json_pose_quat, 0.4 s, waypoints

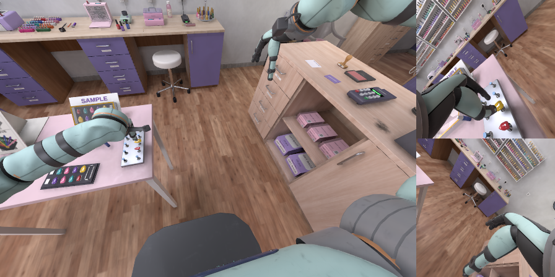R 500 -268 322, 0 0 -100, 100 0 0, 81, tips 13 -10 103, 18 89 104, 3 90 105. L 527 175 69, 0 0 -100, -97 -24 0, 7, tips 13 -25 104, 13 -52 105, 5 -37 58. Base. Camera 152 -20 528, 55 -16 -82, -23 -97 4
{"right": {"position": [0.500, -0.268, 0.322], "rotation": [0.001, -0.707, -0.707, 0.001], "gripper": 0.081, "thumb": [0.013, -0.010, 0.103], "index": [0.018, 0.089, 0.104], "middle": [0.003, 0.090, 0.105]}, "left": {"position": [0.527, 0.175, 0.069], "rotation": [0.001, -0.787, 0.617, 0.000], "gripper": 0.007, "thumb": [0.013, -0.025, 0.104], "index": [0.013, -0.052, 0.105], "middle": [0.005, -0.037, 0.058]}, "base": [0.000, 0.000, 0.000]}

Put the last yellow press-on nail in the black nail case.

{"right": {"position": [0.500, -0.267, 0.322]}, "left": {"position": [0.528, 0.173, 0.067], "rotation": [0.000, -0.786, 0.618, 0.000], "gripper": 0.010, "thumb": [0.013, -0.022, 0.104], "index": [0.012, -0.056, 0.105], "middle": [0.005, -0.037, 0.060]}}
